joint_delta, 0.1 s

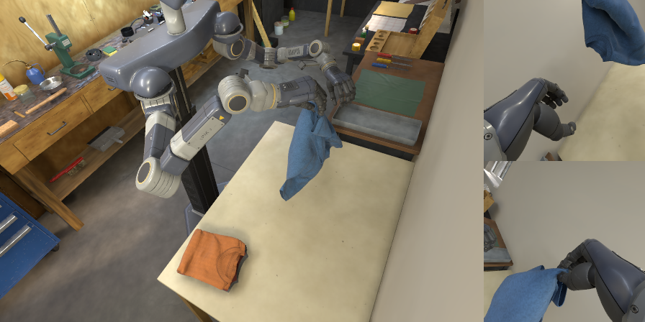R joints 47 89 -51 93 90 -57 0, 566 -100 1362, 41 41 -82, 58 58 58, 0, tips 15 40 125, 22 54 126, 3 51 127, -12 47 121, -28 49 109. L joints 73 55 -67 97 89 -54 -35, 548 242 1122, 38 -32 -86, -66 55 -50, 42, tips 15 -18 124, 21 -75 125, 4 -76 125, -13 -76 122, -27 -78 109. Torso joints 678. Base. Camera 759 -703 1859, -40 53 -75, 85 51 -10

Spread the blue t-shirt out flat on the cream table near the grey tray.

R500500500500501500499500t506541476i497475487m502486492r500500500 Lt500501500i500500500m501500500r500500500l500500500 B500500500
